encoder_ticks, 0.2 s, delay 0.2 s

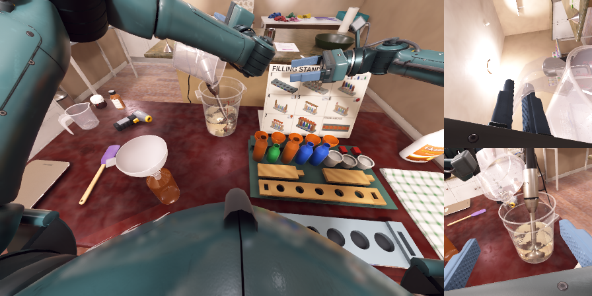R joints 104 47 -114 68 1 58 -90, 607 -178 321, 23 94 -26, 97 -24 0, 100. L joints 120 -2 -126 79 -146 95 2, 647 67 427, 86 50 14, -8 39 -92, 12. Torso joints 492. Base. Head 5 50. Camera 107 6 516, 64 6 -76, 9 -100 0
3234,2585,755,2819,2059,2703,1022,100,3412,2024,617,2945,386,3132,2071,12,492,0,0,2048,2105,2614

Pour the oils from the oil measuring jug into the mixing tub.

3234,2585,755,2820,2059,2703,1022,100,3411,2019,614,2941,384,3133,2067,0,492,0,0,2048,2105,2613
